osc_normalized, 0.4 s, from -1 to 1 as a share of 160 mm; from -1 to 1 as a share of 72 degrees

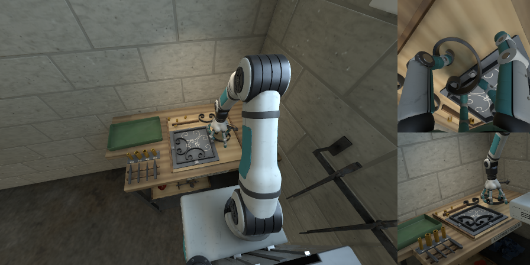R 541 -50 87, 0 -1 -100, 8 100 -1, 78, tips 0 -50 146, 90 -29 145, 23 32 147, -30 43 146, -89 -29 145. Base. Camera 16 173 854, 59 -11 -80, -18 -98 0

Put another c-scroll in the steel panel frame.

[0.038, 0.310, 0.002, 0.001, -0.001, -0.426, 0.20, 0.000, 0.000, 0.000, 0.000, 0.000, 0.000, 0.000, 0.000, 0.000, 0.000, 0.000, 0.000, 0.000, 0.000, 0.000, 0.000, 0.000, 0.000]
